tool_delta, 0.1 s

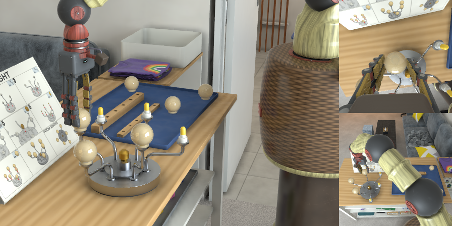R -236 549 1396, 0 100 0, 46 0 89, 55. Base. Camera 1602, 0 36 93, 100 0 0

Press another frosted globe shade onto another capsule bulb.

R495504519500500500490 B500500500
